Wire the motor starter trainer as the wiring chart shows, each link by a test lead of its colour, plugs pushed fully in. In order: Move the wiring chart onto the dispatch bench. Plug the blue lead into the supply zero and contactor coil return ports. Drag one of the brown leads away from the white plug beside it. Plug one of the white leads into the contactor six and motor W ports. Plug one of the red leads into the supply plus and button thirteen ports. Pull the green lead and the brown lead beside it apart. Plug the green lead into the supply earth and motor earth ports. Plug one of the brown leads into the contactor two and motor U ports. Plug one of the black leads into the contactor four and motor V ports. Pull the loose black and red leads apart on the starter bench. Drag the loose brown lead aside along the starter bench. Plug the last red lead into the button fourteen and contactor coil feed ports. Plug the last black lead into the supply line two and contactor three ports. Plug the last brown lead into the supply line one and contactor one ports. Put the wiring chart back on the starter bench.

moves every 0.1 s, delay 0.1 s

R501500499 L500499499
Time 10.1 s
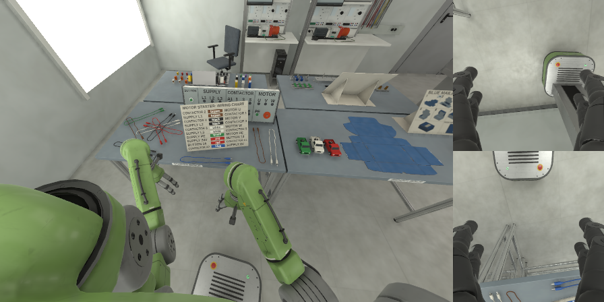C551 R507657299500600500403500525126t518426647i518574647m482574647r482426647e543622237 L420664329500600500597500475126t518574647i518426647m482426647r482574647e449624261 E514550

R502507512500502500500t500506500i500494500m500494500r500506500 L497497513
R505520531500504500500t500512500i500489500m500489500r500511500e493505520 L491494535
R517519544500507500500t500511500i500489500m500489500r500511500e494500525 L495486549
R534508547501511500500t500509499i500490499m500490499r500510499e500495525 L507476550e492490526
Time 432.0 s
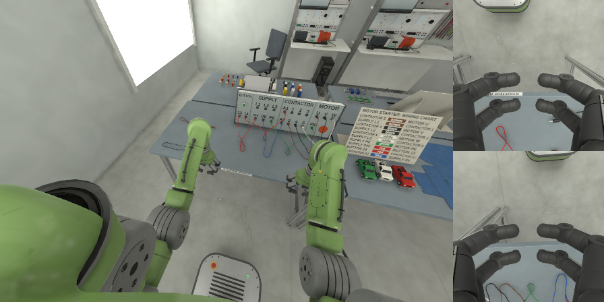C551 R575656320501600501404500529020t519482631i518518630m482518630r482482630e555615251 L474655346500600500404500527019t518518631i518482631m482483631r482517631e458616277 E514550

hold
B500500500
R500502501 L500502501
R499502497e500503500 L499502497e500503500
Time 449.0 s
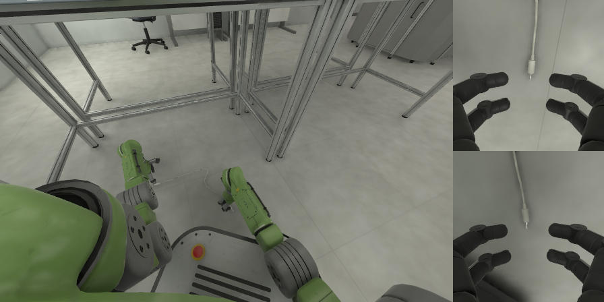C551 R504697321501600500580500559046t519469631i518531630m482531630r482469630e536621252 L388697358500600500539500408046t518531631i518469631m482469631r482531631e427621293 E514550

hold
hold
hold
R494516507501499500500t500501500i500497500m500497500r500503500 L509516502500502500500t500499500i500503500m500503500r500497500
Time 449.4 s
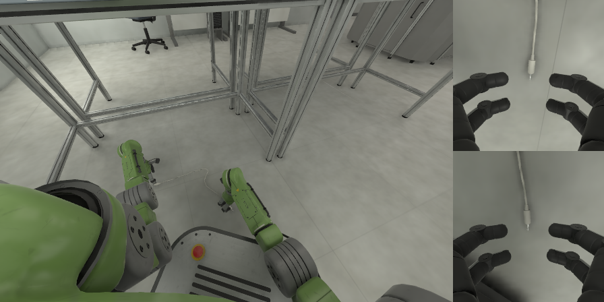C551 R504697321500600499580501560046t519469631i518531630m482531630r482469630e536621253 L388697358500600500539500408046t518531631i518469631m482469631r482531631e427621293 E514550

R488533513501498500500t500507500i500492500m500492500r500508500 L517532504500504500500t500493500i500508500m500509500r500491500
R487538514501498500500t500504500i500496500m500496500r500504500 L519539503500504500500i500507500m500505500r500495500
R490534511501498500500t500503499i500495499m500495499r500505499 L515534502501503501500i500505500m500505500r500495500
R495528506t499500500i500498500m500498500r500502500 L508527501501502501500t500498500i500505500m500505500r500495500
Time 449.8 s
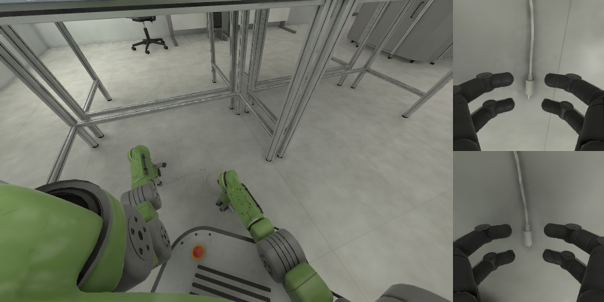C551 R500710326500600500578500562036t519474631i518526630m482526630r482475630e533624259 L394710359500600499535499406033t518525631i518476631m482475631r482525631e429624294 E514550

R498522502t500503500i500495500m500495500r500505500 L503521500t500498500m500504500
R500515501t500504501 L500514501t500498500
R500511500t500504500 L500510500t500501499m500501499r500499499
Rt500500499i500498500m500498500 L500504500t500498499i500505498m500505498r500495498
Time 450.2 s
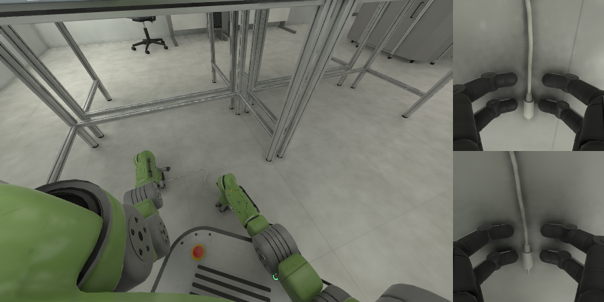C551 R499718327500600500578500563028t518477630i518521630m482521630r482479630e531627263 L395718359500600500534500406027t518523631i518480630m482479631r482521631e429626296 E514550

R501505499t500504498i500493497m500493497r500507497 Lt500494498i500510496m500510496r500490496
Rt500508497i500487495m500487495r500513495 Lt500491497i500513494m500513494r500487494
Rt500509497i500486494m500486494r500514494 Li500508497m500508497r500492497
Ri500493497m500493497r500507497 Lt500502503i500491504m500491504r500508504
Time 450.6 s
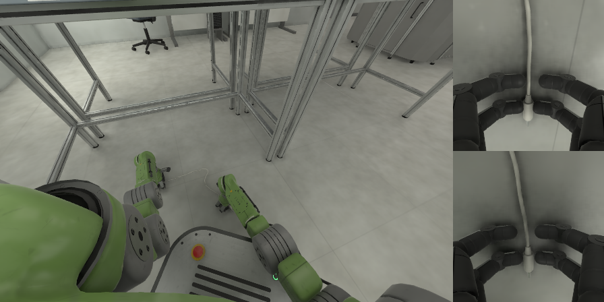C551 R499719327500600500578500563014t518482627i518512627m482513627r482487627e531627263 L395719359500600500534500406010t518517627i518490626m482488627r482512627e429627297 E514550

Rt500502501i500499501m500496500r500504500 Lt500506505m500489505r500510505
Rt500500502i500502503m500497501r500503501 Lt500507505m500488505r500511505
Rt500499503i500502504m500498502r500503502 Lt500506504i500494502m500491504r500509504
Ri500502503m500499502r500502502 Lt500506504m500493503r500508503
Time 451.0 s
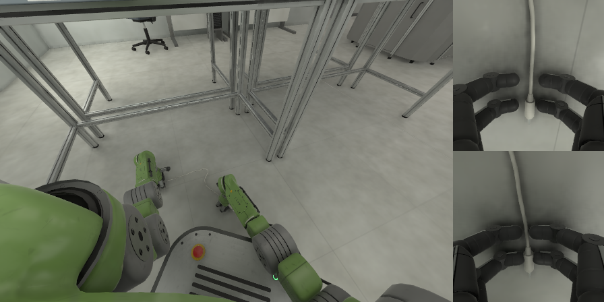C551 R499719327500600501578500563007t518486627i518509627m482512627r482488627e531627263 L395719360499600501534501406022t518519630i518481630m482480630r482519630e429627297 E514550

Rt500500501i500499500m500496500r500504500 Lt500494502i500504501m500504501r500497502
R501502499t500503499i500494497m500492497r500509497 Lt500494500i500510500m500511500r500490500
Rt500506498i500491495m500489495r500512495 Li500507500r500489500
Rt500507497i500491495m500486494r500514494 Li500506499m500506499r500494499
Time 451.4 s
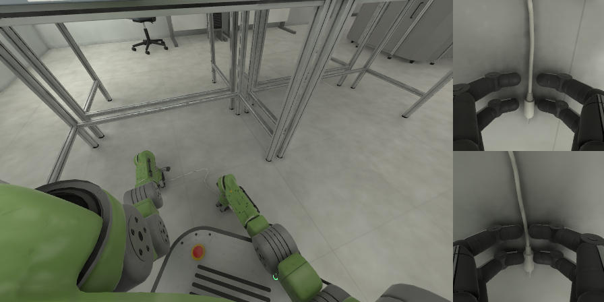C551 R499719327500600501578500563003t518488628i518507627m482512628r482488628e530627263 L395718360499600500534500406014t518515631i518485631m482483631r482517631e429626297 E514550

Rt500506498i500492496r500514494 Lm500504500r500495500
Rm500486494 Lt500498500i500503500r500499500
Rt500505498r500515494 Lt500497500m500501500
Rt500505498i500491496m500485494 Lt500501500i500501500m500502499r500498499
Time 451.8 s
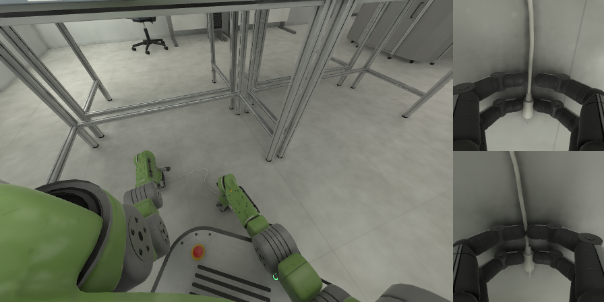C551 R499719327500600500578500563000t518490628i518506627m482511628r482488628e530627263 L395718360499600500534501406008t518513630i518489630m482487631r482514631e429627297 E514550

Lt500497498i500506496m500507496r500492496
Rt500505498 Lt500494496i500511493m500513493r500487493
Ri500493496m500486494r500515494 Lt500493496i500512493m500514493r500486493
Rt500504498i500494497m500487495r500514495 Lt500494497i500510495m500514493r500486493
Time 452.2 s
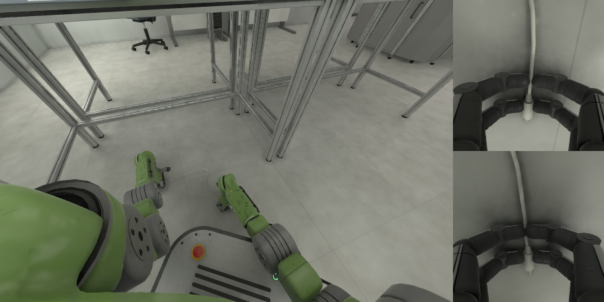C551 R499718327500600500578500563000t518491628i518505627m482511629r482488629e531627263 L395719360499600500534501406000t518510628i518494627m482488629r482512629e429627297 E514550

R500500499t500506497i500492495m500485493r500516493 L501499499
R500496499i500491495r500517493 L501494499m500514493r500485493
R500486499m500484492r500517492 L501482499t500494497i500509495m500515493e503501494
R500472499t500507497i500490495m500483491r500517491 L501467499i500510495e505501490
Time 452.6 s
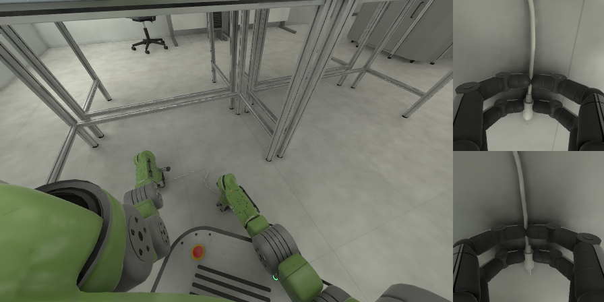C551 R499717327500600500578500563000t518491629i518505628m482511631r482489631e531627262 L395718359500600500534500406000t518509628i518495628m482489629r482512629e429627296 E514550

R500459500t500507496r500517490 L508460498500504500500t500494497
R501453500i500490494r500518490 L521466495499511500500t500494497m500516492r500484492
R501450500i500489494m500482490 L532476493499517500500
R503448500 L537482492499521500500t500494497i500510494
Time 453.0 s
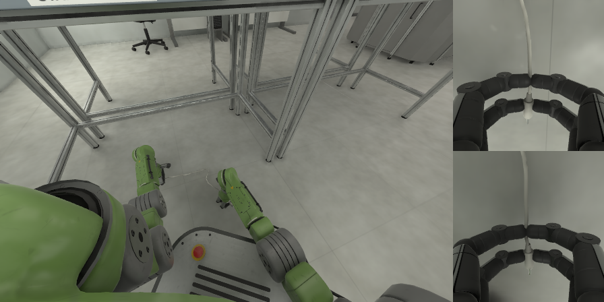C551 R499702327500600501578499563000t518492629i518505628m482511631r482489631e532623259 L401705358499600500525500403000t518509628i518496628m482489630r482512630e433629290 E514550

R509452499499507500500e505489494 L540486491499522499500e511503491
R518461498499520500500t500507496 L541487491500522499500t500494497r500483491
R526473497499532500500 L541487491500522499500
R530483496499539500500 L541487490500522500500
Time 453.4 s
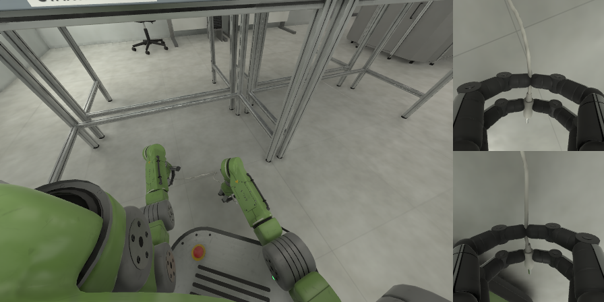C551 R504684326499600501588500548000t518492629i518504628m482511631r482489631e535619255 L417699354499600501494501400000t518508628i518496628m482489631r482512630e441630283 E514550

R533490496499541499500 L541487491499521500500t500494497m500517491
R534494496499541499500 L541488491499521499500t500494497i500510494
R534495497500540499500 L540487491499522499500
R534495496500540500500 L540487491499522499500t500494497
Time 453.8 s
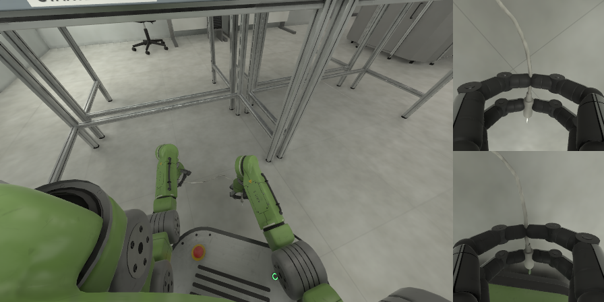C551 R518680324500600501600500491000t518492629i518504629m482511631r482489631e540620251 L434694351499600500464500407000t518507628i518496628m482489631r482512631e448631275 E514550

R533495496500539500500 L541487491500522499500m500517490
R533496496500539500500i500489493e508508493 L541487491500522500500i500511493
R533496496499539500500 L541487491499521500500
R534495496499539499500 L541487492499521499500
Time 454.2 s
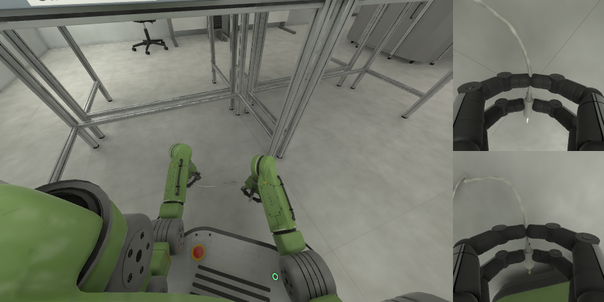C551 R531678323499600501579501438000t518492629i518504629m482511631r482489631e544621247 L451688347499600501437500423000t518507628i518496628m482489631r482512631e452630270 E514550

R533494497500539499500 L541487492499522499500
R533496496500539499500 L541488491499522499500
R533496497500539500500 L540487491499521499500
R534495497500540500500 L540487490500521499500
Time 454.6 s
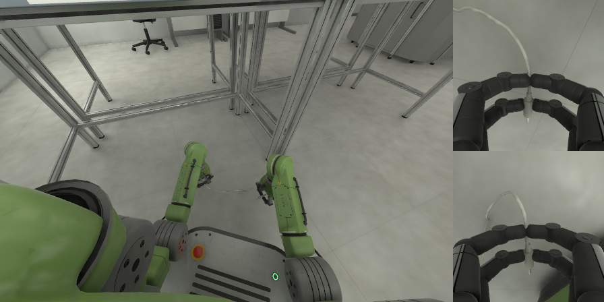C551 R545676322500600501533501406000t518492629i518504629m482511631r482489631e547623245 L467683343499600500416499446000t518508629i518496629m482489631r482512631e455628268 E514550

R535495497499540500500e506499500 L540487489500522500500
R534494497499540500500e506499502 L540487489500522500500
R534495497500540499500e506501502 L539487489499521499500
R534496496500541499500e506503502 L538487487499521499500
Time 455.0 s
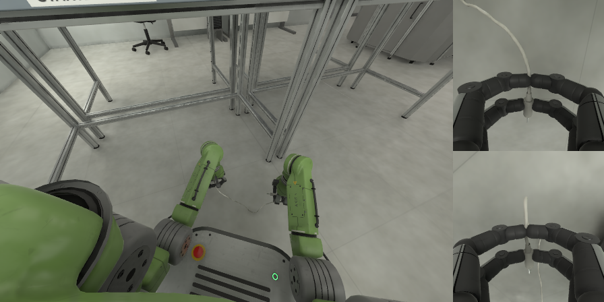C551 R560674320499600501475500403000t518492629i518504629m482511631r482489631e550624245 L484678339499600501403499475000t518508629i518496629m482489631r482512631e458627267 E514550

R527496496500533500500 L532488489499517499500
R514497498500517500500 L517494494500509499500
R504498499500505499500
R500499500
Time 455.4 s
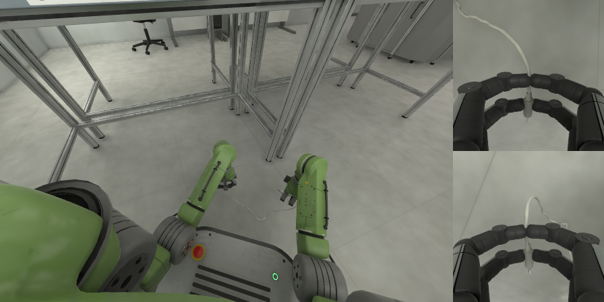C551 R569673319499600501441500420000t518492629i518504629m482511631r482489631e552625245 L494674335500600500400500494000t518508629i518496629m482489631r482512631e460625268 E514550

hold
hold
hold
R513497497499516500500 L514494494499509500500
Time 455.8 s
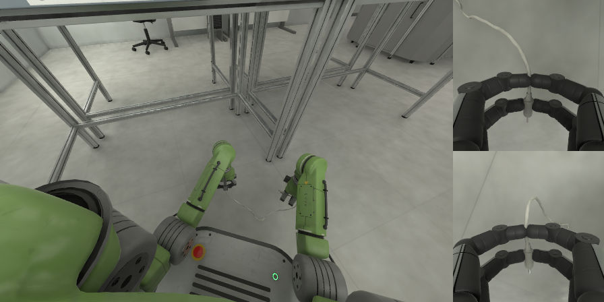C551 R569673319500600501441501420000t518492629i518504629m482511631r482489631e552625245 L494674335500600500400500494000t518508629i518496629m482489631r482512631e460625267 E514550

R526495493499532500500 L529489488499518500500
R532495489500540500500 L537486485500521500500
R532496486500541500500 L536488486500520500500r500483491
R531495485500541499500 L523491491500513500500
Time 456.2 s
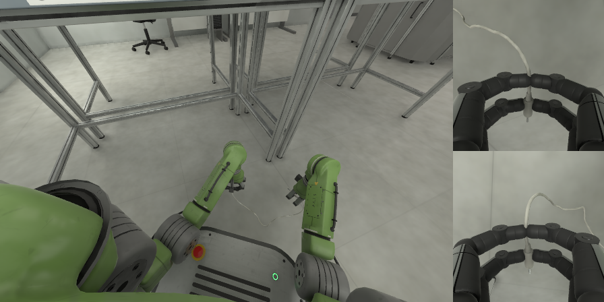C551 R579671316500600500412500453000t518492629i518504629m482511631r482489631e554626245 L506670330500600500402500517000t518508629i518496629m482489631r482512631e463623268 E514550

R530494484499541499500
R530494483499541500500 Lt500493496
R527495484500537500500 L500500500
R517497489500523499500
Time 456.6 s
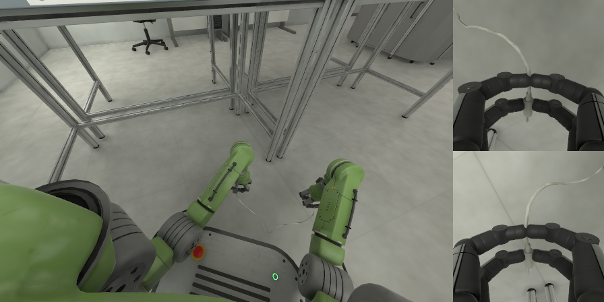C551 R592669309500600500401500511000t518492629i518504629m482511631r482489631e557627244 L510669329499600500403500525000t518507629i518496629m482489631r482511631e465622269 E514550

R506498496500509499500
hold
hold
hold
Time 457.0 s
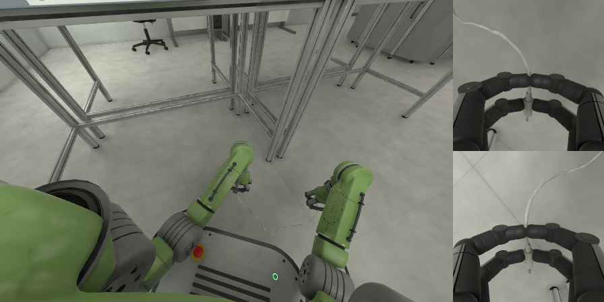C551 R595669307500600500403500525000t518493629i518504629m482511631r482489631e557628244 L510669329500600499403500525000t518507629i518496629m482489631r482511631e465622269 E514550

hold
hold
Rr500519490
hold
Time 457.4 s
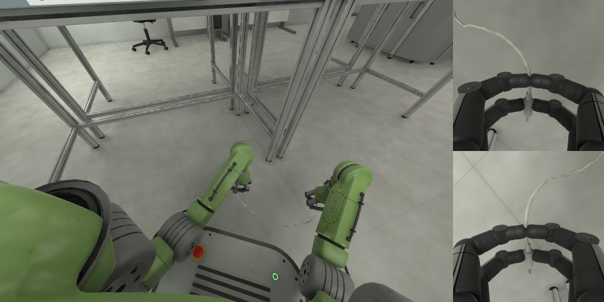C551 R595669307500600500403500525000t518493629i518504629m482511631r482489631e557628244 L510669329500600499403500525000t518507629i518496629m482489631r482511631e465622269 E514550

hold
Rr500519489
R500498500t500507496 L500498500r500482490
R500495500e500494500 L500496500
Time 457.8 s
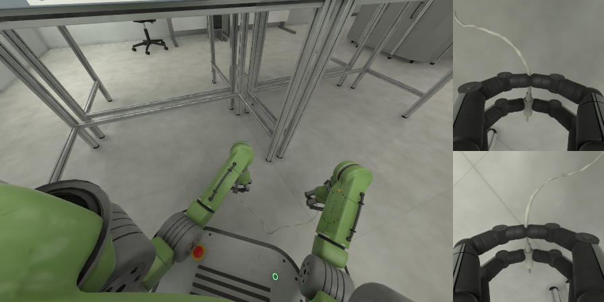C551 R595669307500600500403500525000t518493629i518504629m482511631r482489632e557628244 L510669329500600499403500525000t518507629i518496628m482489631r482511631e465622269 E514550

R500492499e500491500 L500492500
R500489499e500487500 L500488500m500518490e500491500
R500486500e500485500 L500486500e500488500
R500481500e500482501 L499482500e500483500
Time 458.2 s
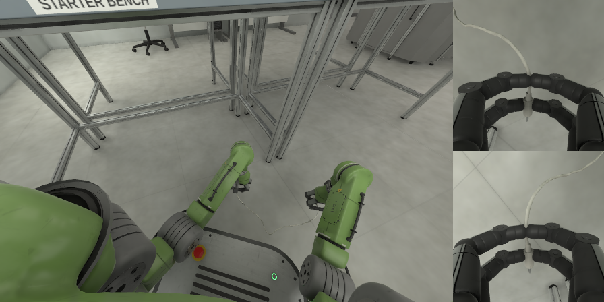C551 R595669307500600500403500525000t518493629i518504629m482511631r482489632e557628243 L510669329500600499403500525000t518507629i518496628m482489631r482511631e465623269 E514550

R500479500e500479501 L499479500e500480500
R500476500e500477501 L500476500e500477500
R500473500e500475501 L500473500e500475500
R500471500e501473501 L500471499e500474500
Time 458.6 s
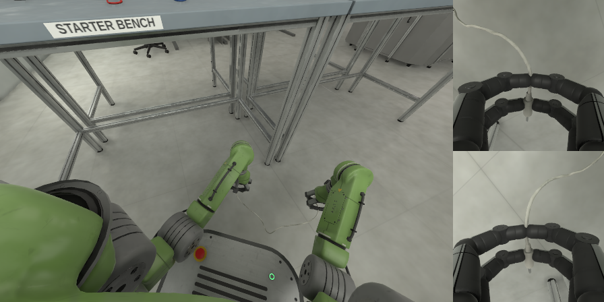C551 R595668307500600500403500525000t518493629i518504629m482511631r482489632e557628243 L510668329500600499403500525000t518507629i518496628m482489631r482511631e465624269 E514550

R500471500e500473501 L500471499e500474500
R500473500e500475501 L500474500e500475500
R499475499e500476501 L500476500e500476500
R499477499e500477500 L500476500e500476500
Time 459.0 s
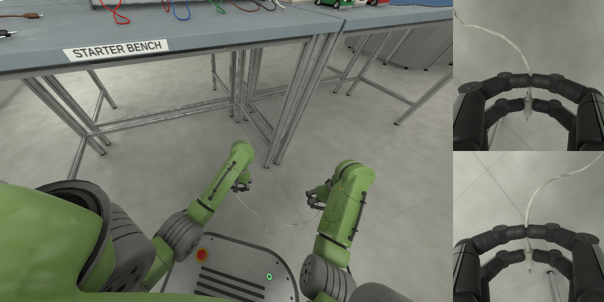C551 R595667307500600500403500525000t518493629i518504629m482511631r482489632e557627244 L510667329500600499403500525000t518507629i518496628m482489631r482511631e465623269 E514550

R499477500m500481489e500477500 L500477500e500477500
R500477500e500477501 L500477500e500477500
R500476500e501477501 L500476500e500477500
R500476499e500477501 L499476499e500477500
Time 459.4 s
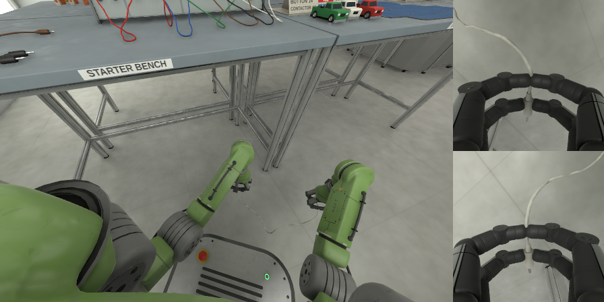C551 R595667307500600500403500525000t518493629i518504629m482511632r482489632e557627244 L510667329500600499403500525000t518507629i518496629m482489631r482511631e465623269 E514550

R500476499e500476501 L499476499e500477500
R500477500e500477501 L500477500e500477500
R500476500e500477501 L500477500e500477500
R499475500i500489493e500477501 L500476500e500477500
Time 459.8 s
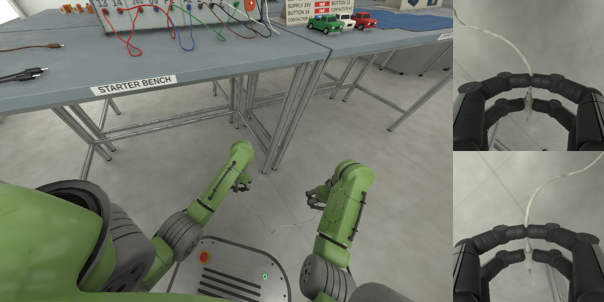C551 R595667307500600500403500525000t518493629i518504629m482511632r482489632e557627244 L510667329500600499403500525000t518507629i518496629m482489631r482511631e465623269 E514550

R499476499e500477500 L500476499e500478500
R500478499e500478500 L500478499e500479500
R500479500e501479501 L499479500e500479500
R500479500e501479501 L499479500e500479500
